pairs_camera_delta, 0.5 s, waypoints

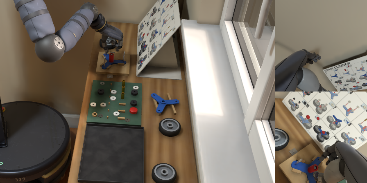R -108 -179 1763, -7 77 63, 94 -15 29, 17, tips 15 25 125, 15 69 125, 6 43 74, -10 40 66, -21 39 59. L 62 -646 1607, -8 78 63, -97 9 -24, 96, tips 15 12 123, 21 -106 124, 4 -106 125, -13 -107 122, -28 -104 102. Camera 1815, 8 -78 -63

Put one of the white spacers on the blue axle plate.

R: position x=+0 y=+0 z=+0 rotation rx=-0.1 ry=-0.1 rz=+0.0 grip=+36 thumb thumb_x=+0 thumb_y=-28 thumb_z=+0 index index_x=+0 index_y=+28 index_z=+0 middle middle_x=+0 middle_y=+0 middle_z=+0 ring ring_x=+0 ring_y=+0 ring_z=-1 little little_x=+0 little_y=+0 little_z=+0 | L: position x=+0 y=+1 z=+0
